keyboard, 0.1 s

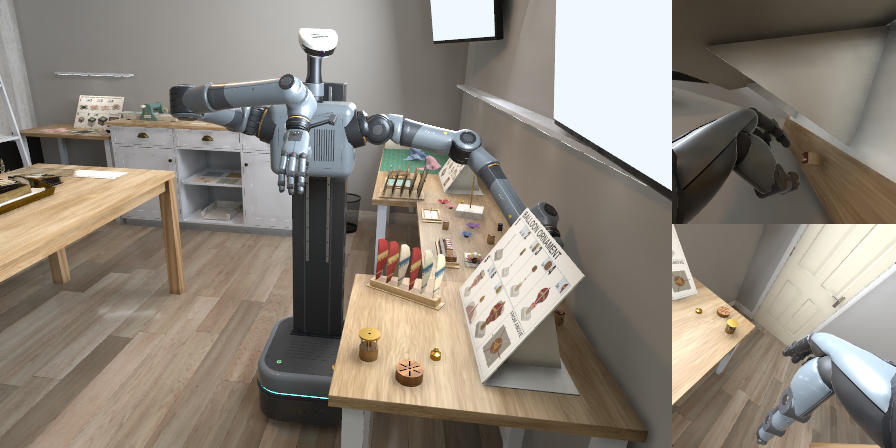R -86 308 1167, 0 100 0, -12 0 -99, 96, tips 17 -13 122, 29 106 123, 6 107 125, -18 107 121. L 585 550 1067, 32 81 -49, 54 27 80, 23, tips 17 -19 123, 26 -73 125, 6 -43 74, -13 -40 66. Base. Camera 632, 1 34 94, 100 -2 0

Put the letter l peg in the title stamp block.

L> a1 f3 s9 i2 x1
